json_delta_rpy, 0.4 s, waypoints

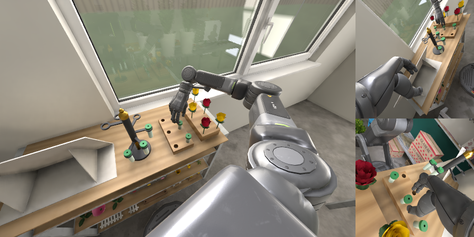R 408 -312 127, -1 0 -100, -34 94 0, 46, tips 15 16 125, 24 77 125, 6 78 125, -10 40 66, -21 39 60. L 313 297 402, 0 0 -100, -71 71 0, 46, tips 15 -16 124, 24 -77 125, 6 -78 125, -10 -40 66, -21 -39 59. Base. Head -35 47. Camera 57 -47 589, 56 -40 -73, -58 -82 0

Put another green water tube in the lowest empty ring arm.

{"right": {"position": {"x": -1.6, "y": 1.2, "z": -17.3}, "rotation": {"roll": -0.1, "pitch": -0.1, "yaw": 0.0}, "thumb": {"thumb_x": 0.1, "thumb_y": 1.4, "thumb_z": 0.0}, "index": {"index_x": 0.0, "index_y": -0.9, "index_z": 0.0}, "middle": {"middle_x": 0.0, "middle_y": -1.4, "middle_z": 0.0}, "little": {"little_x": 0.2, "little_y": 0.2, "little_z": 0.3}}, "left": {"position": {"x": -0.2, "y": 0.4, "z": 0.0}, "rotation": {"roll": -0.1, "pitch": 0.0, "yaw": 0.0}, "grip": 0.49, "thumb": {"thumb_x": 0.1, "thumb_y": 0.2, "thumb_z": 0.2}, "index": {"index_x": 0.0, "index_y": 0.2, "index_z": 0.0}, "middle": {"middle_x": 0.0, "middle_y": 0.1, "middle_z": 0.0}, "ring": {"ring_x": 0.0, "ring_y": 0.0, "ring_z": -0.1}, "little": {"little_x": 0.2, "little_y": 0.0, "little_z": -0.1}}}
